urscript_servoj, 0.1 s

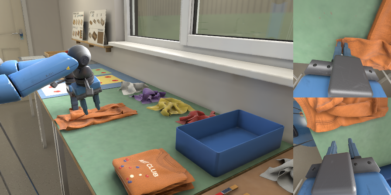R joints -5 -9 118 13 -96 -82, 417 -135 881, 20 24 -95, 98 -3 20, 39. L joints -12 -1 96 0 -95 7, 426 144 795, 1 0 -100, -9 -100 0, 9. Torso joints 723. Base. Camera 140 -965 1209, 51 80 -32, 84 -54 0
servoj([-0.0930, -0.1551, 2.0620, 0.2244, -1.6707, -1.4277]) # right
rq_move(150) # right
servoj([-0.2087, -0.0117, 1.6790, -0.0051, -1.6634, 0.1165]) # left
rq_move(230) # left
set_torso([0.723])
set_base([0.000, 0.000, 0.0000])

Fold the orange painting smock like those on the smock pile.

servoj([-0.0925, -0.1534, 2.0607, 0.2247, -1.6719, -1.4279]) # right
servoj([-0.2206, -0.0101, 1.6681, -0.0052, -1.6542, 0.1285]) # left
rq_move(244) # left
set_base([0.000, 0.000, -0.0002])
